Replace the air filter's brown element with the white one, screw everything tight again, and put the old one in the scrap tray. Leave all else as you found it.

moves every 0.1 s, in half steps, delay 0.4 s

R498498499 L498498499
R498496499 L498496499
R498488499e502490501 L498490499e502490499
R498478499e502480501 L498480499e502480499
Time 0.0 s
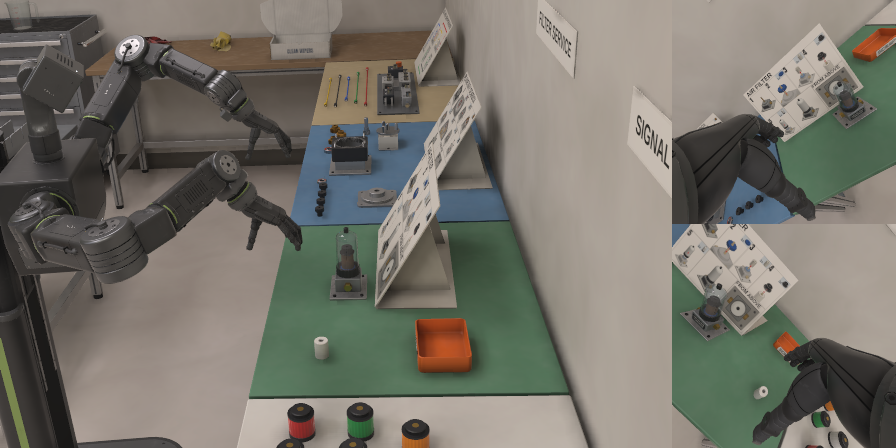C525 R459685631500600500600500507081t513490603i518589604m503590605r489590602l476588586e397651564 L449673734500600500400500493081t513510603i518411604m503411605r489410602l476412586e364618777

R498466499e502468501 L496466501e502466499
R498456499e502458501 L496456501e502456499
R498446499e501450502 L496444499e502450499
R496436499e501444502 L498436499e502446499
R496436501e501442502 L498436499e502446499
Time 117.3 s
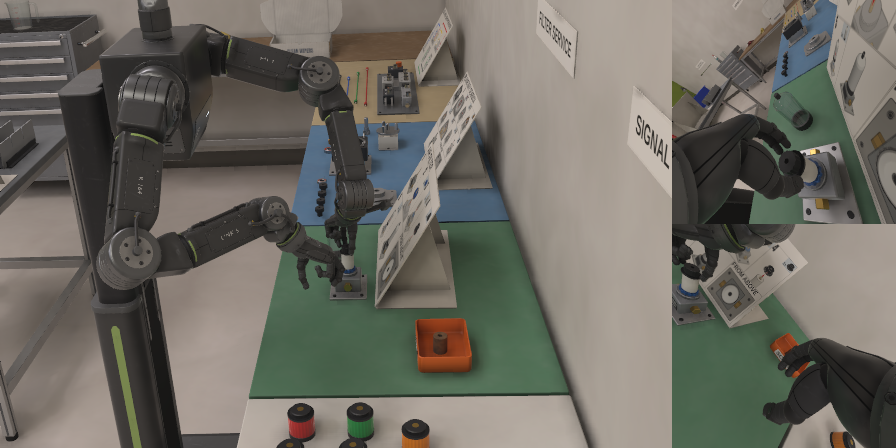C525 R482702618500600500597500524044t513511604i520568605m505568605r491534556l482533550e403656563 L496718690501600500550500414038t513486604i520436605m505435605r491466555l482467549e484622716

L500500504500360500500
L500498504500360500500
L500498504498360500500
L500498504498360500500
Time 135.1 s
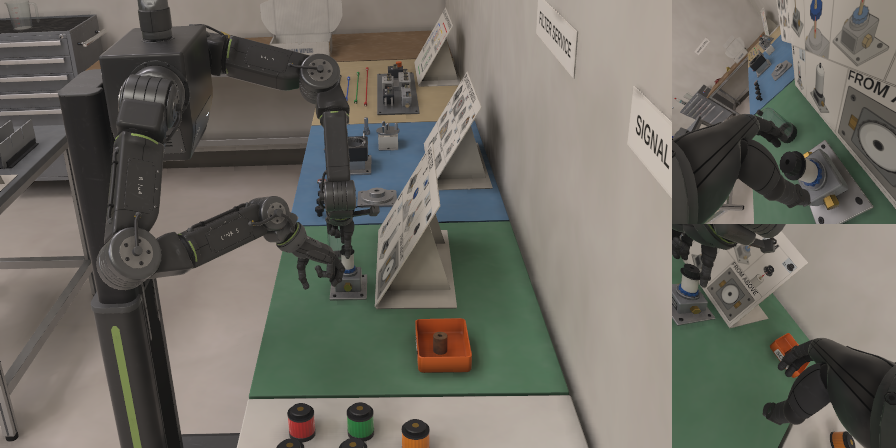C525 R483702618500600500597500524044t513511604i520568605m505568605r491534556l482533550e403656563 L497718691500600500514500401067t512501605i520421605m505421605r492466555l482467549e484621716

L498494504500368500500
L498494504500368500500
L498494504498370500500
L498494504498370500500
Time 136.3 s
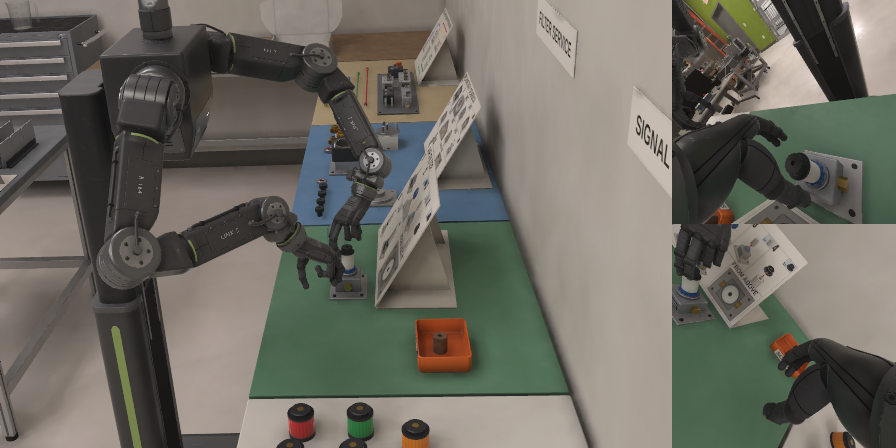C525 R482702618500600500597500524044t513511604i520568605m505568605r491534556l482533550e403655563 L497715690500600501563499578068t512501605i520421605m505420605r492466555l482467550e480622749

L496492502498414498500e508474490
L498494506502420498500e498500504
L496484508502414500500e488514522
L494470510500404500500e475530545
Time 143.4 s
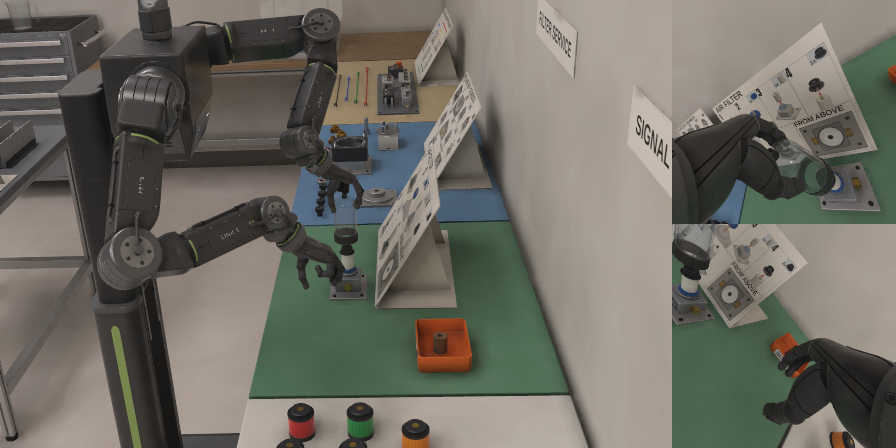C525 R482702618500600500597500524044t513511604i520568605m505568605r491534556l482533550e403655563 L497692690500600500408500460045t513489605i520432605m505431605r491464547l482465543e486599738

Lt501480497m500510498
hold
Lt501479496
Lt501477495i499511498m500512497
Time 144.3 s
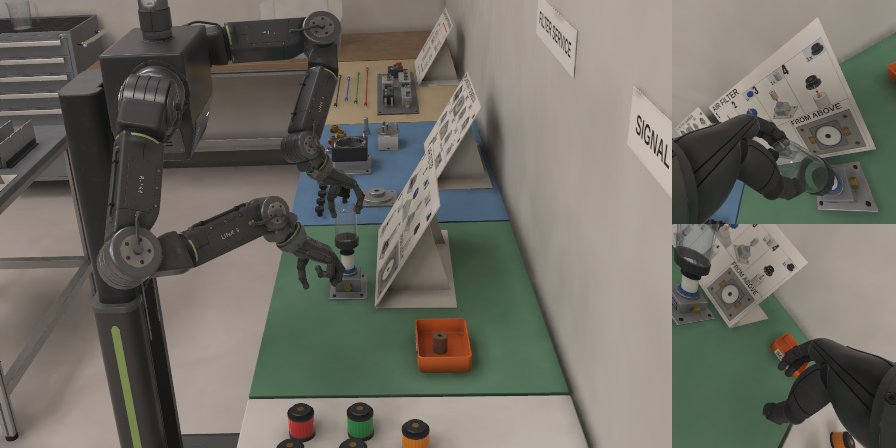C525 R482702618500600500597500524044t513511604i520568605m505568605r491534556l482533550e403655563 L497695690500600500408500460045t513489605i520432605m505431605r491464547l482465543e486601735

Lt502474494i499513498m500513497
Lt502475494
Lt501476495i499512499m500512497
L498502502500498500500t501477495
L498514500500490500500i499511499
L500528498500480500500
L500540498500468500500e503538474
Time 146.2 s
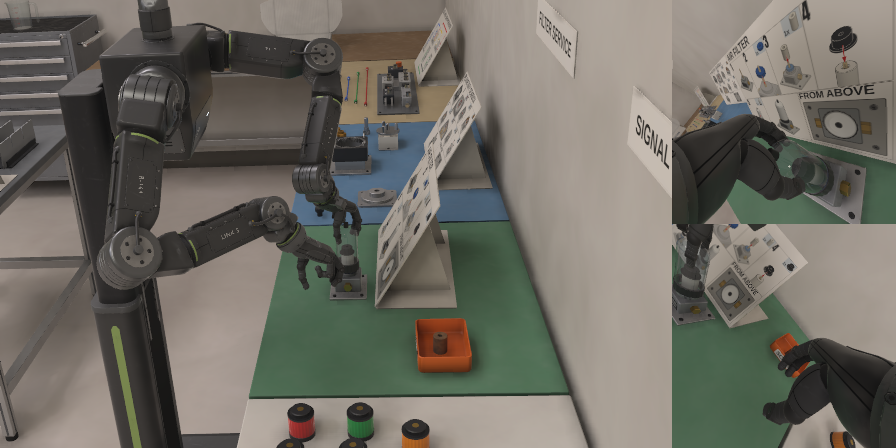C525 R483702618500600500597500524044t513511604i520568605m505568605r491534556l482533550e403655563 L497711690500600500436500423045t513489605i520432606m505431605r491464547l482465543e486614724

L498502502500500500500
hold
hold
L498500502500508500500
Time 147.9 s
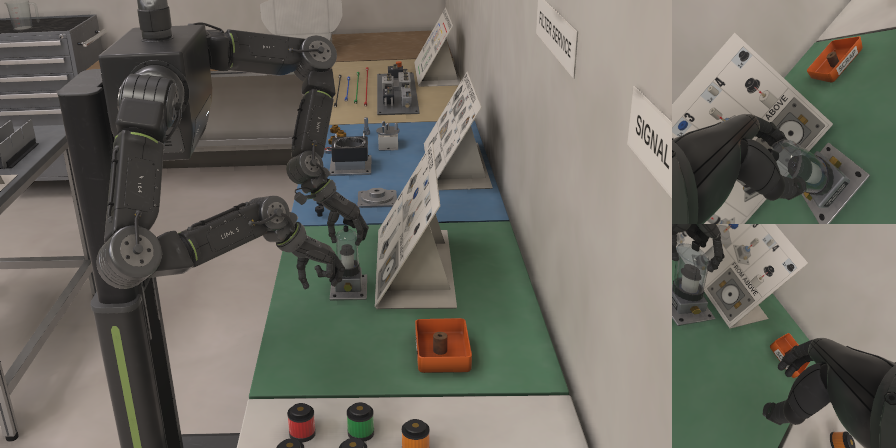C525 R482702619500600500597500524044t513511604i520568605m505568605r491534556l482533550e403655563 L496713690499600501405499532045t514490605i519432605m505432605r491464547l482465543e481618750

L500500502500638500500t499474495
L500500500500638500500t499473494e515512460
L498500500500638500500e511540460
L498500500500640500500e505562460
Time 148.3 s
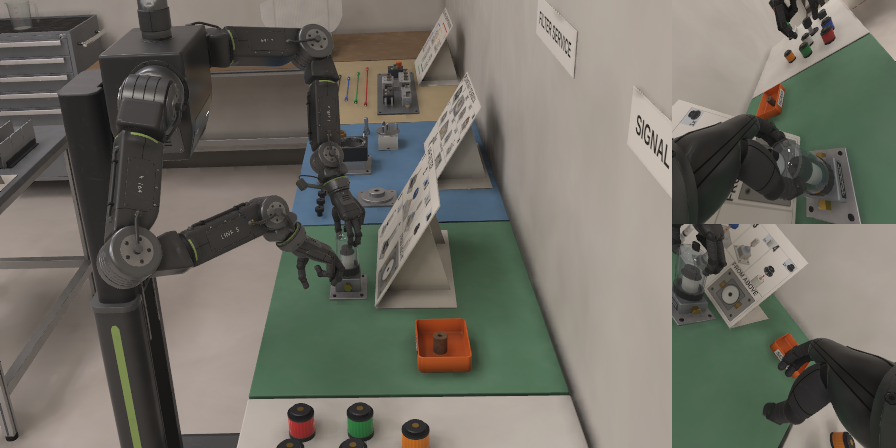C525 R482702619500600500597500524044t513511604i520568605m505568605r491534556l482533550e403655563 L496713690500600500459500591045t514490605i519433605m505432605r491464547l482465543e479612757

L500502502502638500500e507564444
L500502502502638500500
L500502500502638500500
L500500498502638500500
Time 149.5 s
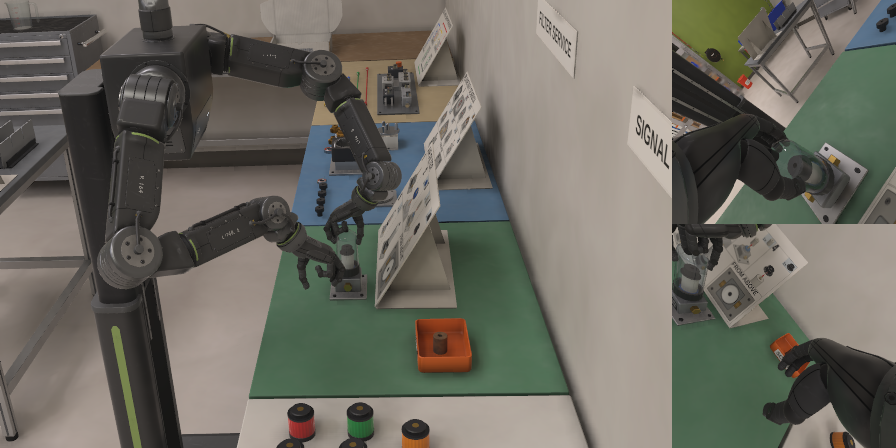C525 R483702618500600500597500524044t513511604i520568605m505568605r491534556l482533550e403655563 L497713691500600499591500458045t513490604i520432605m505432605r491464547l482465543e485621725

L496498500500640500500
L496498500500640500500e504476504
L496498502500640500500e504478516
L496500502500638500500e505484530
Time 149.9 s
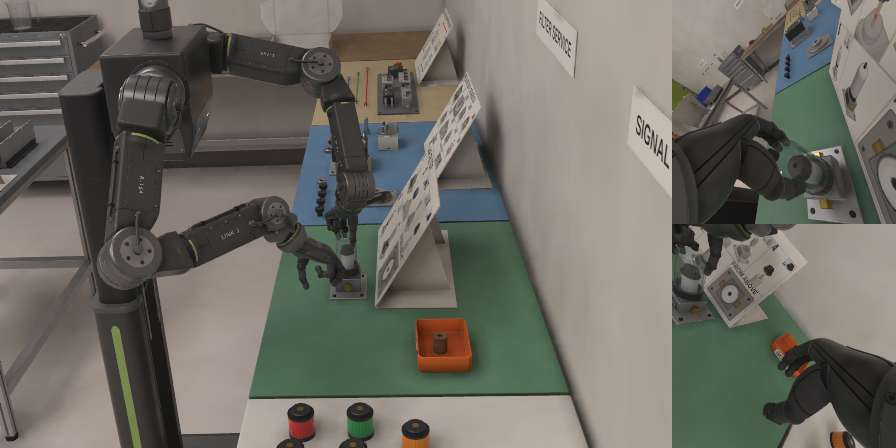C525 R483702618500600500597500524044t513511604i520568605m505568605r491534556l482533550e403655563 L497714690500600500533500405045t513490604i520432605m505432605r491464547l482465543e485617716

L496500502500638500500e503498562
L494500502500638500500e498514598
L494498502500610500500t501476495i498510499e494520598
L496498504500568498500
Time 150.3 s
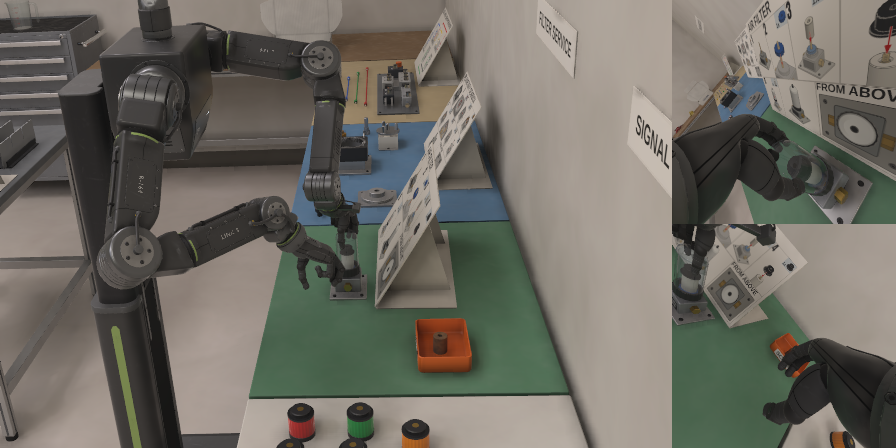C525 R482702618500600500597500524044t513511604i520568605m505568605r491534556l482533550e403655563 L497713690500600500454500411045t512490604i520433605m505432605r491464547l482465543e486613717

hold
Lt500474495i499512499
hold
hold
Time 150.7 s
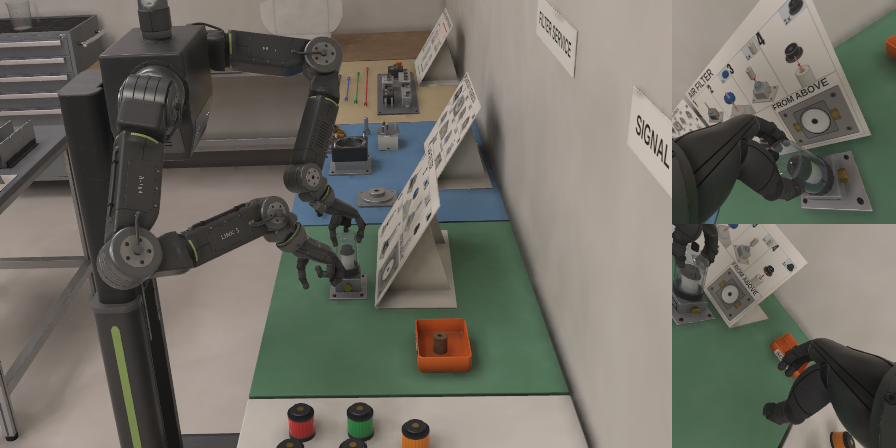C525 R483702618500600500597500524044t513511604i520568605m505568605r491534556l482533550e403655563 L497714690500600500406500465045t512490604i520432605m505432605r491464547l482465543e486614729

L498498502498498500500t499481497i499509499m500508499e498506508
L498500502498488500500t500495500i499503500m500503500e496514510
L498500502500450500500t500501500i500499500m500499500
L498500504500408500500t501501500i500498500m500499500e499522460
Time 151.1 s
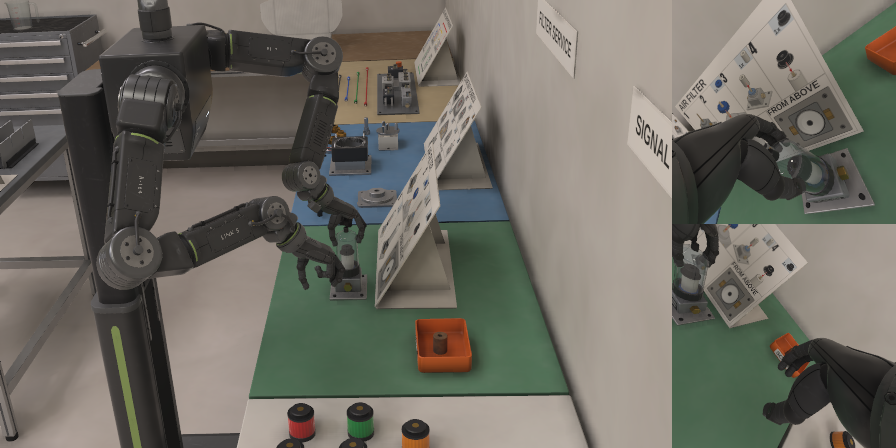C525 R482702618500600500597500524044t513511604i520568605m505568605r491534556l482533550e403655563 L497713690500600500404501471045t513489605i520432606m505431605r491464547l482465543e486615733

L496500502500378502500t501501500i500498500m500498500e504504424
L498498500500366500500t501501500i500497500m500498500e506486408
L498496498500362500500t501506500i500494500m500494500r500500501l500500501e502486418
L500496498502362500500t500508500i500493500m500493500r500502503l500501503e499494436
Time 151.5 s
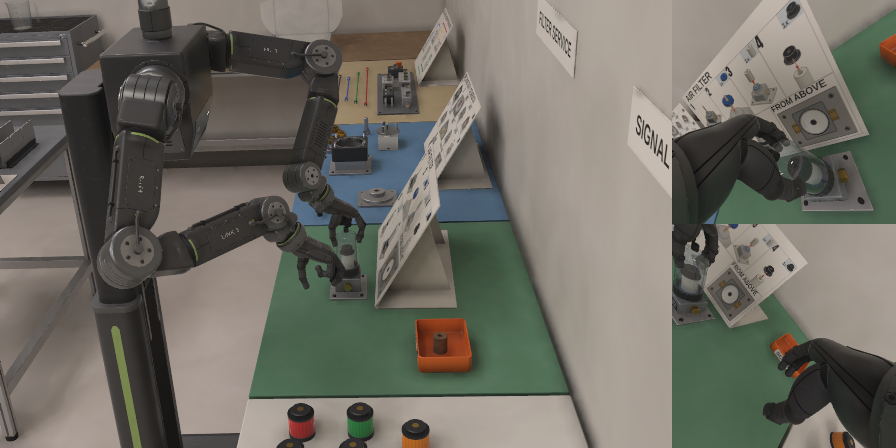C525 R483702618500600500597500524044t513511604i520568605m505568605r491534556l482533550e403655563 L497713690500600500410500457048t513492605i520431606m505430605r491464547l482465543e485617733

L498496500500362500500t500505500i500496500m500496500r500502506e497504458
L498498502500362500500r500501503l501501504e496510478
L498498502500362500500t500499500r500500502l500500503e496516496
L498498500500362500500r500500502
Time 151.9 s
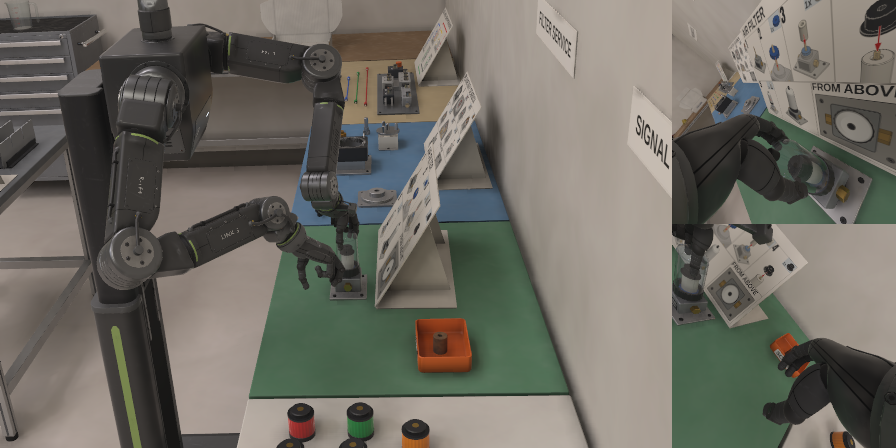C525 R483702618500600500597500524044t513511604i520568605m505568605r491534556l482533550e403655563 L497714690500600500466500406056t513495605i520426606m505426605r491464548l482465543e486617721

L498498500500362500500e497526532
L500498502498362500500l500500501
L500500504498362500500r500500502
L500500504498362500500
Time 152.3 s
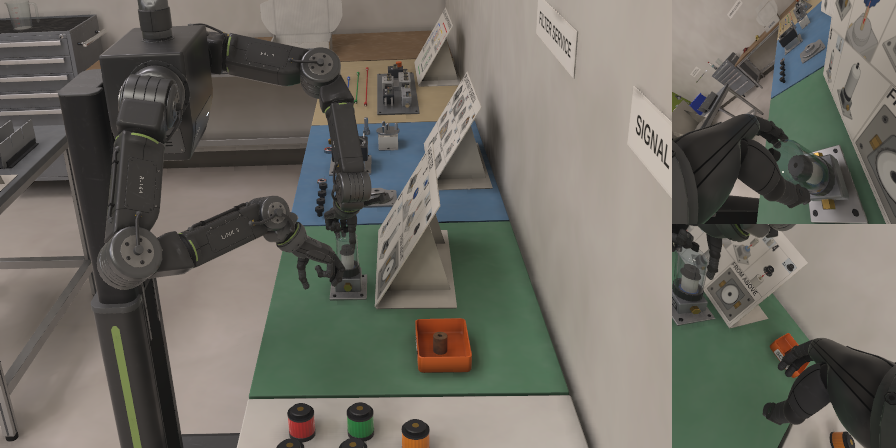C525 R483702618500600500597500524044t513511604i520568605m505568605r491534556l482533550e403655563 L496714690500600500545500411063t513499605i520424606m505424605r491465552l482466548e485618716

L498500504498362500500l501500501
L500498504498362500500
L498498504498362500500
L498498504498362500500l500501501
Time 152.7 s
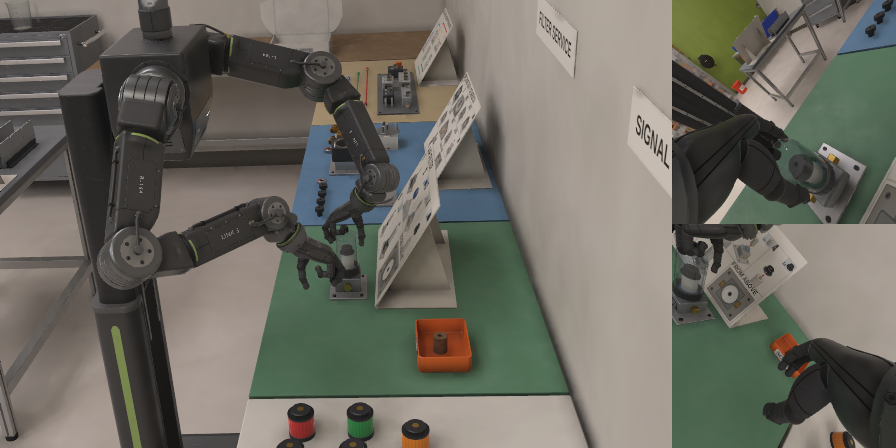C525 R483702618500600500597500524044t513511604i520568605m505568605r491534556l482533550e403655563 L496714690500600500596500471062t513498605i520424606m505424605r491466554l481466549e485622723

L498498502498360500500
L498498502498360500500
L498496502498360500500
L498496500498364498500
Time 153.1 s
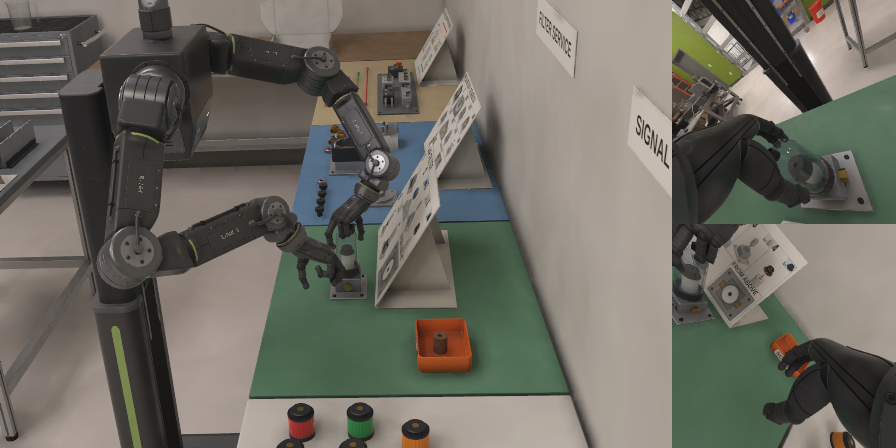C525 R483702618500600500597500524044t513511604i520568605m505568605r491534556l482533550e403655563 L496714690500600501587499550062t513498605i520424606m505424605r491466555l482466549e483623740

L498496498496380498500
L498494498494398498500e518444480
L498496502496410498500e512470482
L500498504500402500500e500500500
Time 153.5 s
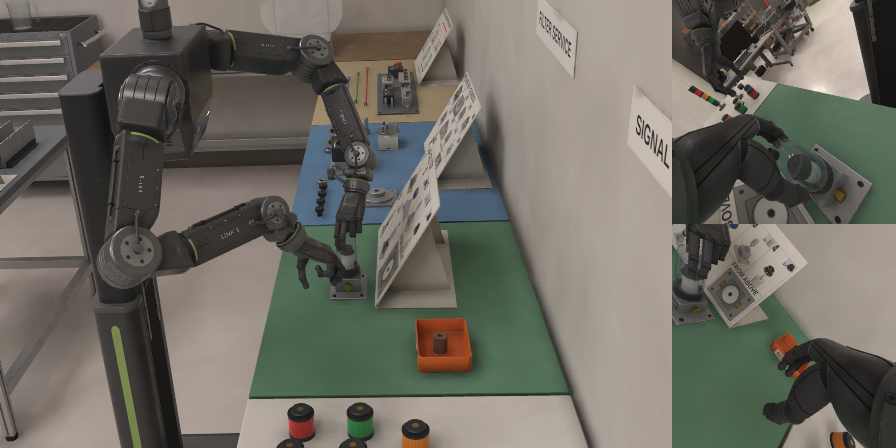C525 R482702619500600500597500524044t513511604i520568605m505568605r491534556l482533550e403655563 L497714690500600502523499597062t513498605i520424606m505424605r491466555l482467550e478619756

L498500506502386500500e486538518
L496502506502372500500e469582537
L494502508504366502500e465604527
L494502506502364502500e474602497
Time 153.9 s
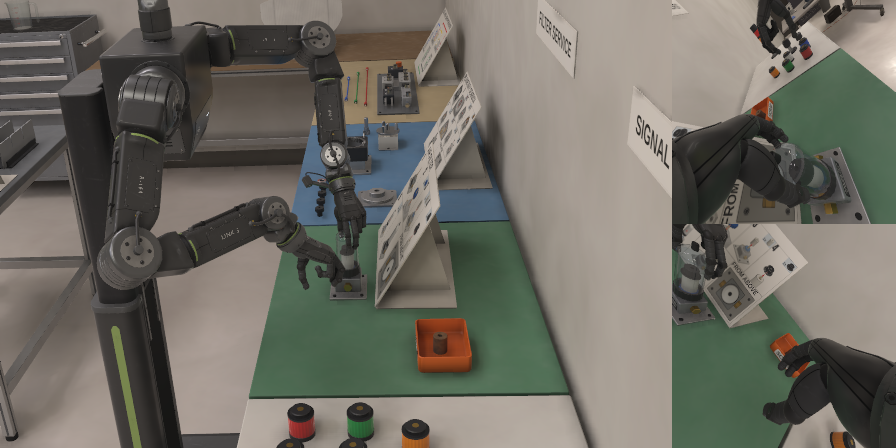C525 R483702618500600500597500524044t513511604i520568605m505568605r491534556l482533550e403655563 L497713689500600498462502593062t513498605i520424606m505424605r491466555l482467550e481609754

L496500504502362500500
L494500498500362500500e524540411
L494500496502362500500i500499500m500501500e563464347
L500498498502364498500t500496500i500503500m500504500e572418312
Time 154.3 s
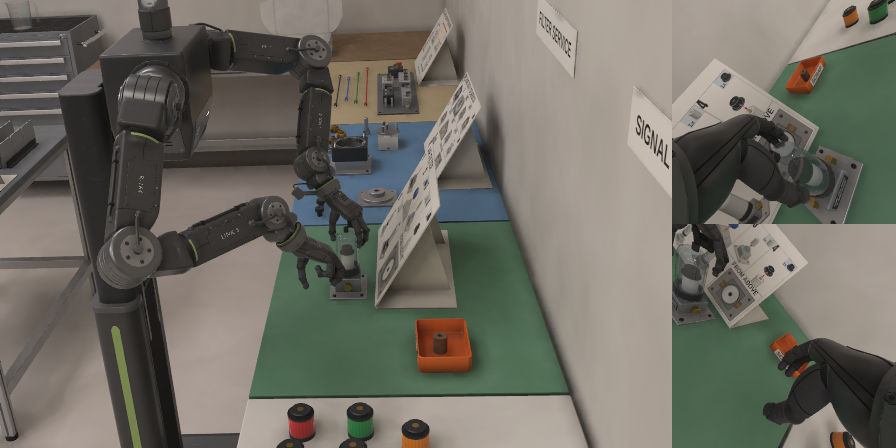C525 R482702619500600500597500524044t513511604i520568605m505568605r491534556l482533550e403655563 L497713690500600499409500542062t513498605i520424606m505424605r491466555l482467550e477619758

L504494502506364496500t500495500i500504500m500505500e550420327
L504492502504390496500t499490500i500510500m500509500e523448377
L502492500502430498500t499490500i500510500m500505500e509474428
L500494500502466498500t500496500i500503500m500505500e501492470
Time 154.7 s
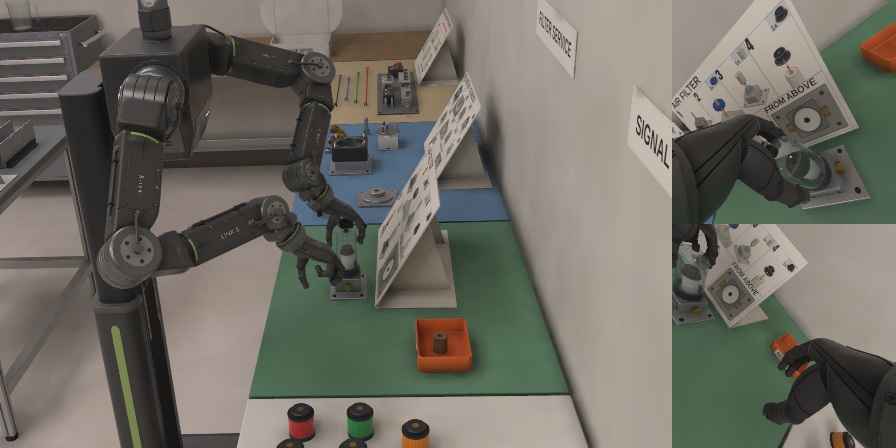C525 R482702619500600500597500524044t513511604i520568605m505568605r491534556l482533550e403655563 L495714690498600498407497464062t513498605i520423606m505424605r491466555l482467550e479627747

Lt501499500m500502500
Lt503486498i499506499m500508498r500500498l501500498
L498498498500500500500t503472494i498512498m499513496
Lt504467491i498515497m499516495r500500498
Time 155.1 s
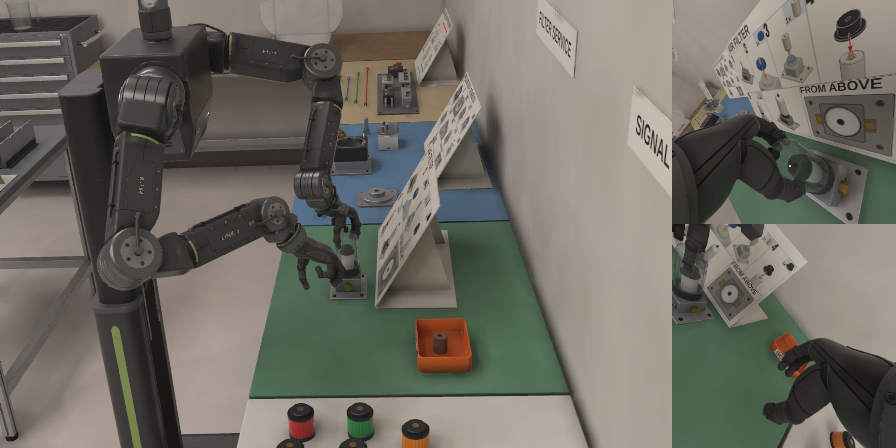C525 R483702618500600500597500524044t513511604i520568605m505568605r491534556l482533550e403655563 L496714690500600499443500418048t512491605i521431606m505430606r491466555l482467550e486617724

Lt503468492i498515498r500500498l501500498
Lt504467491i498519497m500519495r500500498
Lt503469492i498518497m500518495r500500498l500500498
L500498502500532500500t503471493i499516498m500517496r500500498l500500498
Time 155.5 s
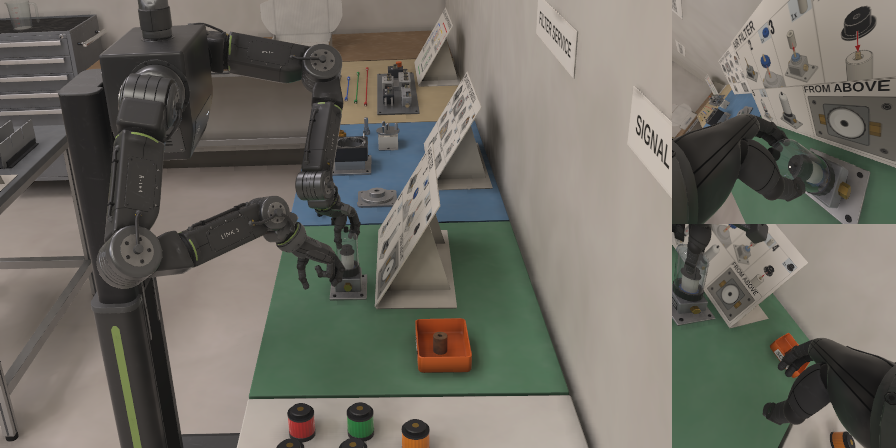C525 R482702618500600500597500524044t513511604i520568605m505568605r491534556l482533550e403655563 L496714690500600500445500416046t512489604i520431605m505431605r492466554l482467549e486617722

L498498502500576500500t503474494i499514498m500515497r500500498e503488532
L498500502500614500500t502477495i499512498m501513497r500500498l500500498e498500572
L498500502498632500500t502479496i499511498m501512497r500500498e490508602
L498500502498636500500t502481497i499510499r500499498l500499498e481510622
L496498500498636500500m500511498r500499498e467514637
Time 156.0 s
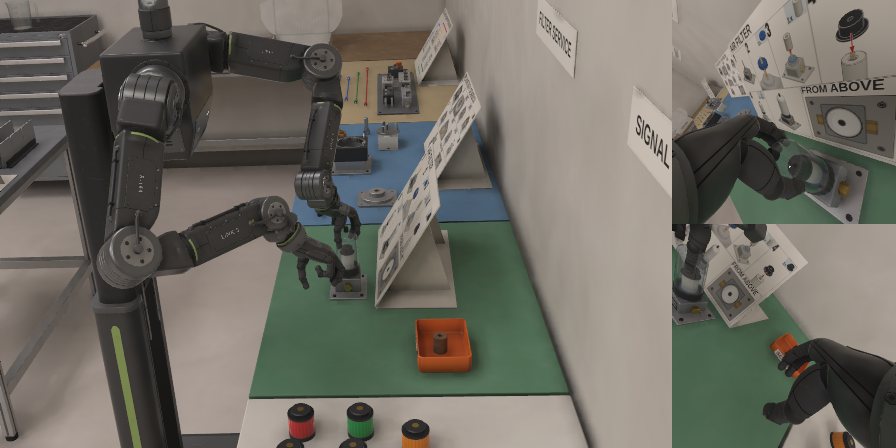C525 R483702618500600500597500524044t513511604i520568605m505568605r491534556l482533550e403655563 L497714690500600500438500422045t512489605i520432605m504432605r492466551l482467546e486617723

L496498500498636500500e455516639
L498498500498638498500t501478496i499510499m500511498r500499499l500499499
L498498500498638498500t502474495i499513499m500514497
L496498500498638498500t502470493i499514498m500514496
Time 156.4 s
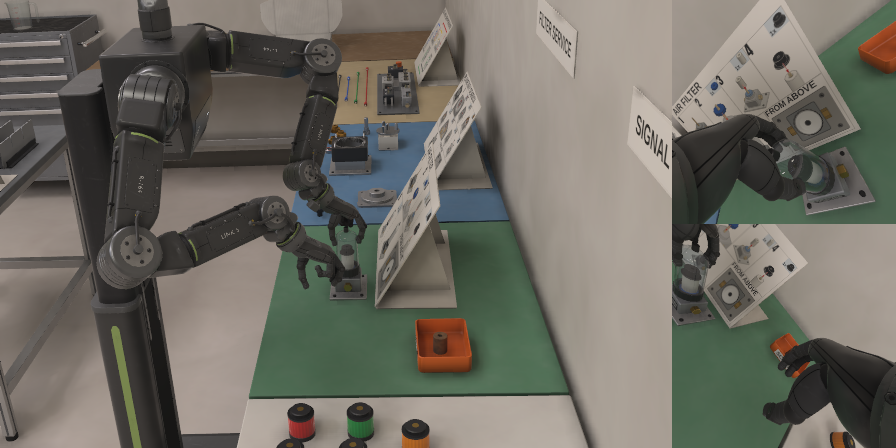C525 R482702619500600500597500524044t513511604i520568605m505568605r491534556l482533550e403655563 L497714690499600500401499486046t513491605i520432605m505432605r492466549l482467544e485617737

L496498500498636500500r500499499l500499500
L498498500500636502500t501471494
L498498502500636502500t502472494i499513498
L498498502500638502500e515506464
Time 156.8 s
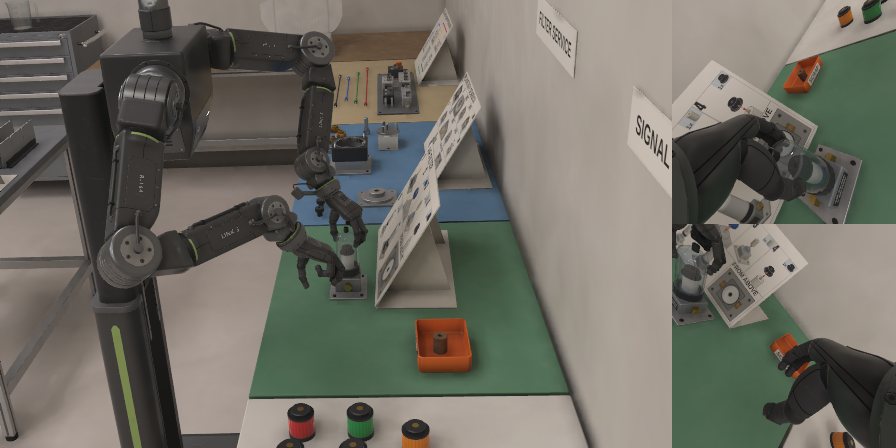C525 R482702619500600500597500524044t513511604i520568605m505568605r491534556l482533550e403655563 L497714690501600500421500562046t513491605i520432606m504433605r492465548l482465543e479616756

L498498500500638500500t501474494i499511498m501512497e509534466
L498498500500636500500e505556464
L498498502502634500500t501475495m501511497e505564452
L498500502502634500500i499510499
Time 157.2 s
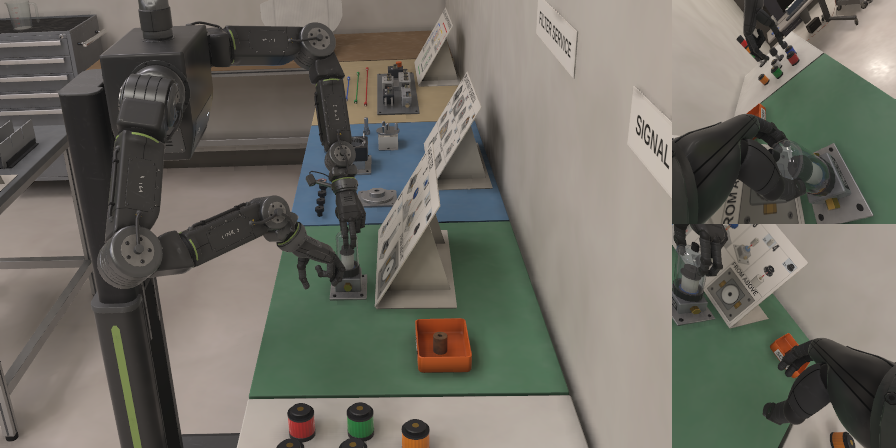C525 R483702619500600500597500524044t513511604i520568605m505568605r491534556l482533550e403655563 L497714690501600500491500600045t513491605i520433605m504433605r492464547l482465543e480611755

L498498502502636500500t500477496
L498498500502636500500
L498498500502636500500
L498498500502636500500
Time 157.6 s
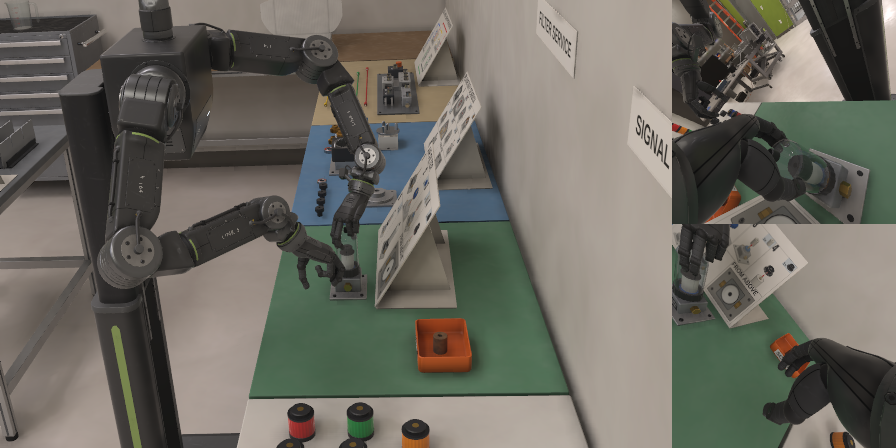C525 R483702619500600500597500524044t513511604i520568605m505568605r491534556l482533550e403655563 L496714690501600499566500575046t513490604i520432605m505432605r492464547l482465543e481617749

L498498500502636500500
L498498500502636498500
L498498500502636498500t502476496
L498498500502636498500
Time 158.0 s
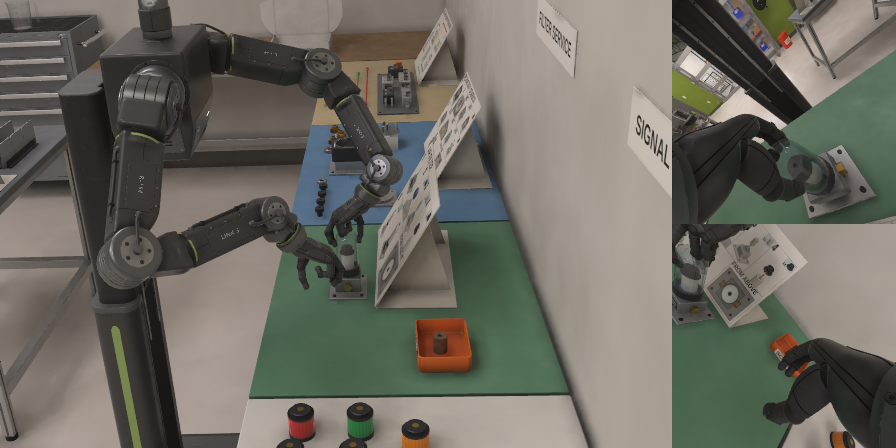C525 R483702618500600500597500524044t513511604i520568605m505568605r491534556l482533550e403655563 L496714690500600499600500504046t512490604i520432605m505432605r492464547l482465543e484622734

L498498500502636500500e501478464
L498498500500636500500e504480478
L498498500500630500500t502475495e504482494
L498498500500622500500e504480502
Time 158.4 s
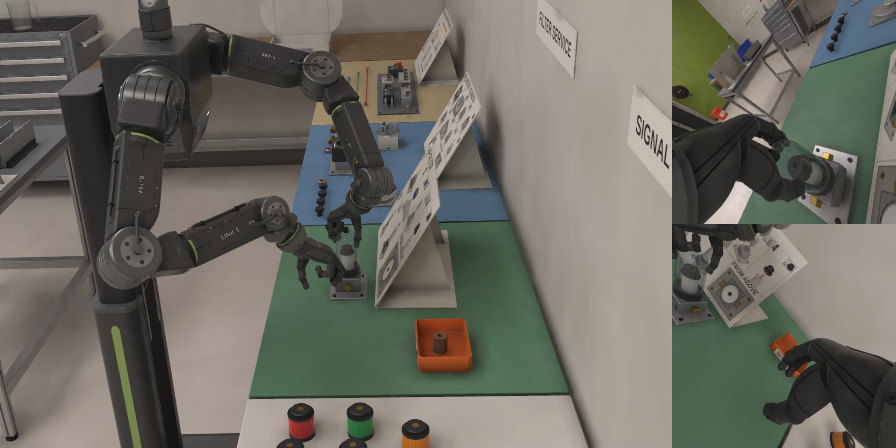C525 R482702618500600500597500524044t513511604i520568605m505568605r491534556l482533550e403655563 L496714690500600500572500431046t512491604i520433605m505432605r492464547l482465543e485621720

L498498500500610498500t501474495i500512498m500513497
L500498500500600498500t498472494i500514498m500513497
L500498500500588500500t495472494
L500498500500578500500t492473494e504478512
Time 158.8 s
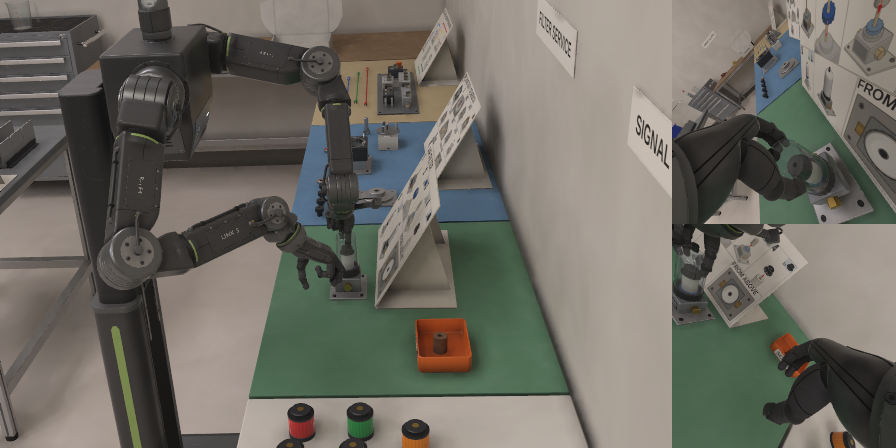C525 R482702618500600500597500524044t513511604i520568605m505568605r491534556l482533550e403655563 L496714690500600500501500400046t514490604i519432606m505432605r492464547l482465543e485617716

L500500500500556500500t490474494i500513498
L500500498498532500500t485475494m502511497
Lt481476494m503510497
Lt482477494i500513498
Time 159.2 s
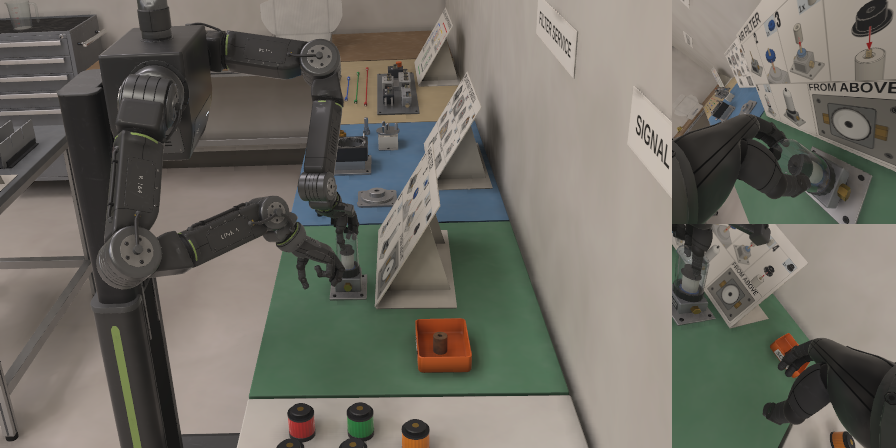C525 R482702618500600500597500524044t513511604i520568605m505568605r491534556l482533550e403655563 L496714691500600500447500415044t521489605i519432605m503434605r492464547l482465543e486612716

Lt483478495
Li501513499m504510498
Lt492486498i501508499m502507498
L500500500500500500500t498497500i500502500m501502500
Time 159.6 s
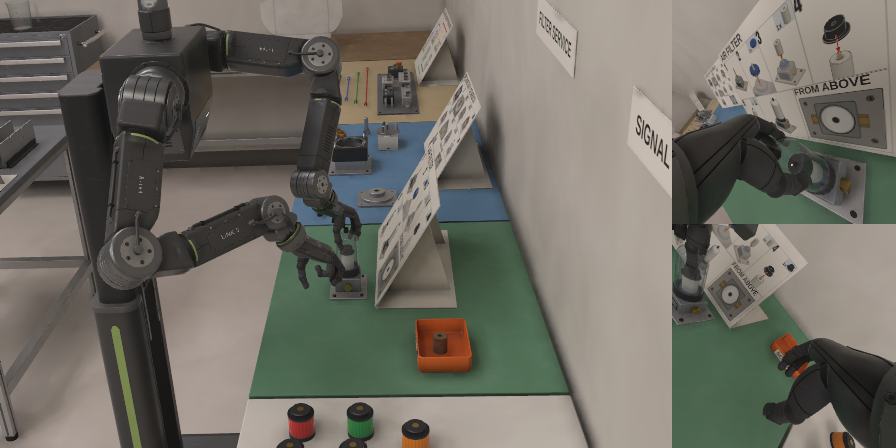C525 R482702619500600500597500524044t513511604i520568605m505568605r491534556l482533550e403655563 L496714691500600500433500426044t521489604i519431605m502434605r492464547l482465543e486611717

Lt500501500i499499500m500499500
L500500498500498498500t500501500i499498500m500499500
Lt500502500i499498500m500498500
Lt500502500i500498500m500498500
L500498502498500500500t498507500i500494500m501494500r500500501l500500501
Lt495507500i500493500m503491500r500503503l501502504
Lt494506500i500496500m504492500r500501504l500501503
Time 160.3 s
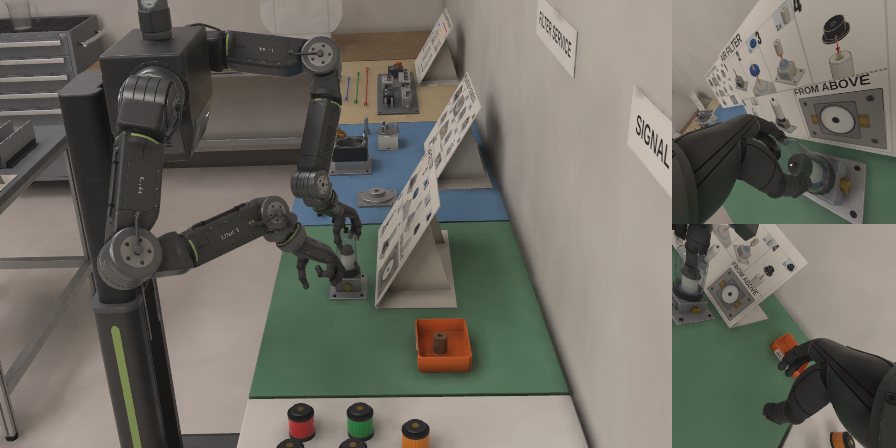C525 R483702618500600500597500524044t513511604i520568605m505568605r491534556l482533550e403655563 L496714690500600501433500426047t521491605i520429605m501432605r492464547l482465543e486611717

Lt494502500m503497500r500503504l500502504
L496488502500488500500r499499504l500500503
L496468502500474500500r500500504
L498440502500448500500t499500500l500500501
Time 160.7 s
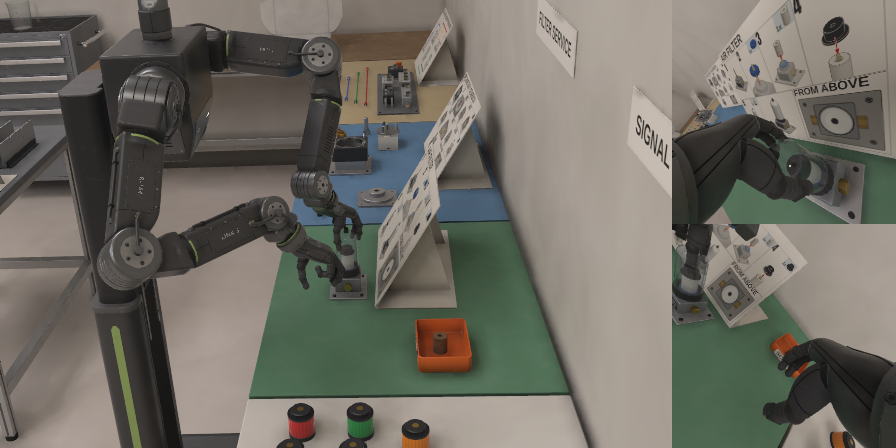C525 R483702618500600500597500524044t513511604i520568605m505568605r491534556l482533550e403655563 L497714690500600500433500426059t519496605i520424605m502426605r492464548l482465544e486611717

L498414506500426500500r500500502l500500501e504444506
L497410528500412500500e502430512
Re500498502 L491424560500408500500e501428532
L488448592500412502500e499450562
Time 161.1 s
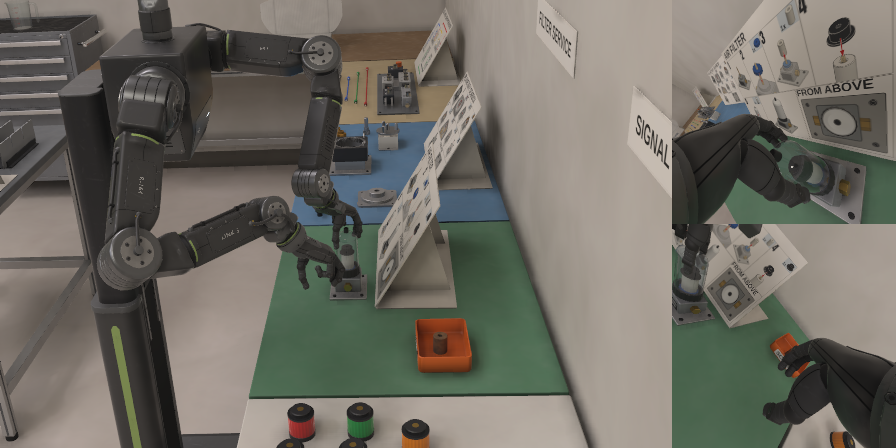C525 R483702618500600500597500524044t513511604i520568605m505568605r491534556l482533550e403655563 L496712690500600500437500422063t513498605i520423605m505423605r491466553l482466548e486610718

L484468612500418502500
L484476618500424502500e490472596
L484480618500428500500e486466586
L486484600500440500500e485474568
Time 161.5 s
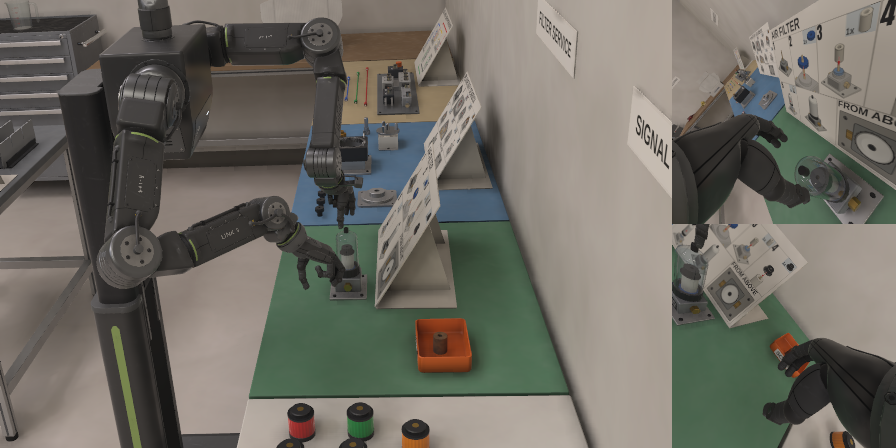C525 R483702618500600500597500524044t513511604i520568605m505568605r491534556l482533550e403654563 L496698694501600500479500402063t513498605i520423605m505423605r492466555l482466549e487600720

L490486578502452502500e487482554
L493492548502470502500
hold
hold
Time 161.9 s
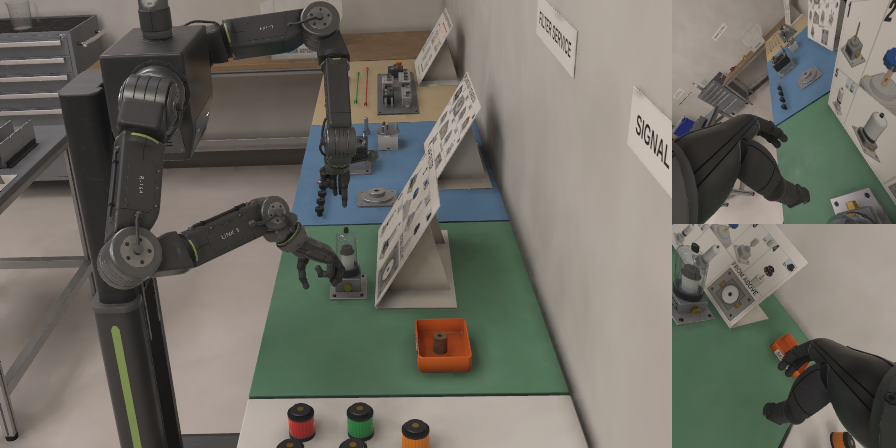C525 R483702619500600500597500524044t513511604i520568605m505568605r491534556l482533550e403655563 L494694713500600499524499403063t513498605i520423605m505423605r492466555l482466549e486594736

hold
hold
L496500502
hold
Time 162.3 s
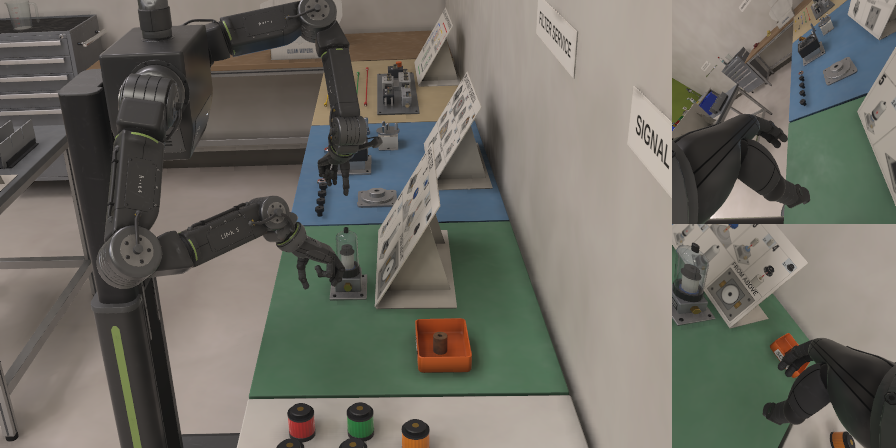C525 R482702618500600500597500524044t513511604i520568605m505568605r491534556l482533550e403655563 L493692723500600500545500411063t513498605i520423605m505423605r492466555l482466549e484591743

hold
hold
hold
hold
hold
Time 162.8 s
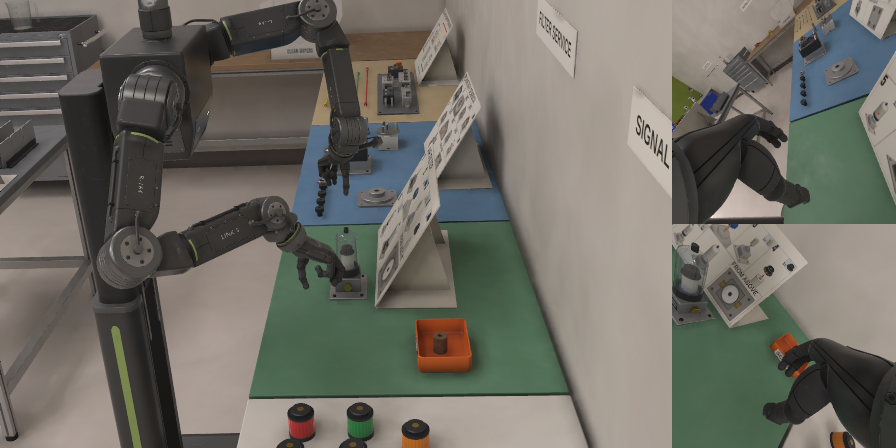C525 R483702618500600500597500524044t513511604i520568605m505568605r491534556l482533550e403655563 L493692723500600500545500411063t513498605i520423605m505423605r492466555l482466549e484591743

hold
hold
hold
hold
